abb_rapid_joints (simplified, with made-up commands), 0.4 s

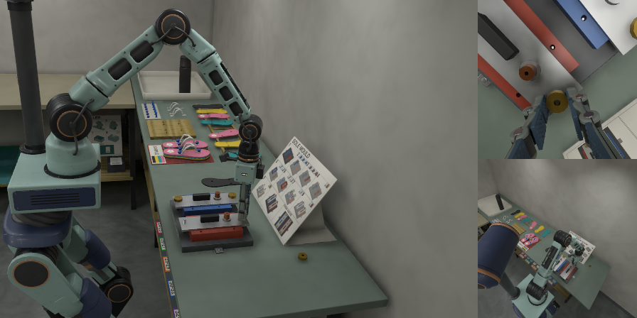R joints -12 45 -20 103 23 37 5, 527 -37 818, 0 -1 -100, 45 89 -1, 28. Torso joints 353. Base. Camera 137 -1208 1559, 27 87 -41, 96 -26 8
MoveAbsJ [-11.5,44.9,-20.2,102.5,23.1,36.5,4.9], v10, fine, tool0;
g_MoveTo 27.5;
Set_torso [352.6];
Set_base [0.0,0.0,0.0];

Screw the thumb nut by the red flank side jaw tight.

MoveAbsJ [-15.0,45.5,-24.8,102.8,28.4,37.8,21.2], v50, fine, tool0;
g_MoveTo 21.3;
Set_base [0.0,0.2,0.0];
